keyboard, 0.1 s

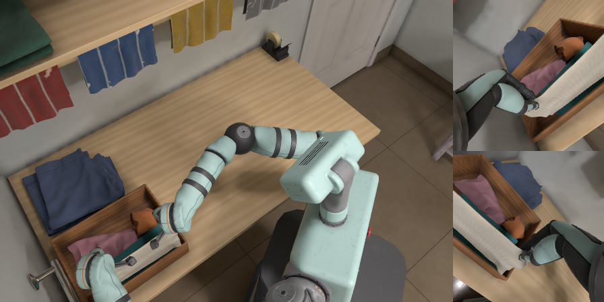R -165 1066 442, 8 99 -12, -59 14 79, 0, tips 10 31 105, 18 39 104, 4 44 106. L -318 1066 323, 9 99 -12, 60 -15 -79, 0, tips 12 -31 105, 18 -41 105, 3 -40 106. Base. Camera 2052, 1 83 56, 100 -2 0

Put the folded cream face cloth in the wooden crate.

R> d1 f11 s2 k1 l1 L> d1 f10 s1 k1 l1
